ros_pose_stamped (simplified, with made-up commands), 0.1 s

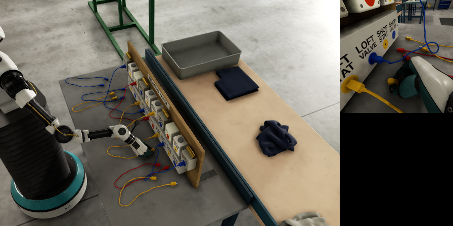R 474 -714 14, 63 -13 -77, -21 -98 0, 7, tips 16 31 125, 15 63 126, 6 44 74, -10 40 66, -22 39 60. Base. Camera -224 -1583 1506, 48 50 -72, 75 -66 4
pose: {position: {x: 0.4738, y: -0.7142, z: 0.0141}, orientation: {x: 0.935, y: -0.099, z: 0.338, w: 0.036}}
gripper: {position: 0.0069}
thumb: {thumb_x: 0.0160, thumb_y: 0.0312, thumb_z: 0.1247}
index: {index_x: 0.0155, index_y: 0.0625, index_z: 0.1257}
middle: {middle_x: 0.0063, middle_y: 0.0436, middle_z: 0.0742}
ring: {ring_x: -0.0099, ring_y: 0.0402, ring_z: 0.0656}
little: {little_x: -0.0215, little_y: 0.0386, little_z: 0.0599}
base: {forward: 0.0000, left: 0.0000, turn_left: 0.000}

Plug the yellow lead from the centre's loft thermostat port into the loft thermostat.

pose: {position: {x: 0.4736, y: -0.7144, z: 0.0139}, orientation: {x: 0.935, y: -0.099, z: 0.338, w: 0.036}}
gripper: {position: 0.0000}
thumb: {thumb_x: 0.0150, thumb_y: 0.0362, thumb_z: 0.1247}
index: {index_x: 0.0165, index_y: 0.0565, index_z: 0.1257}
middle: {middle_x: 0.0063, middle_y: 0.0437, middle_z: 0.0743}
ring: {ring_x: -0.0100, ring_y: 0.0401, ring_z: 0.0655}
little: {little_x: -0.0213, little_y: 0.0387, little_z: 0.0599}
base: {forward: 0.0002, left: 0.0000, turn_left: 0.000}
